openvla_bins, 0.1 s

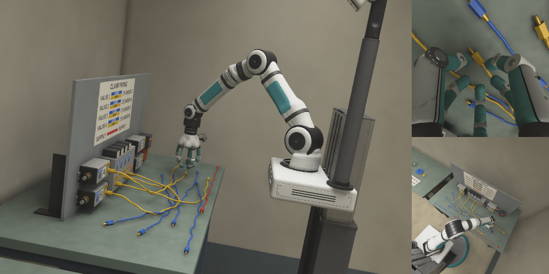R -92 128 1997, -14 96 23, -15 21 -97, 39, tips 0 -35 146, 24 -8 147, 14 19 147, -15 19 147, -23 -8 147. Base. Camera 565, 15 -97 -19

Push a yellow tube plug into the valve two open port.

127 134 129 128 128 128 63 128 128 128 128 128 128 128 128 128 128 128 128 128 128 128 128 128 128
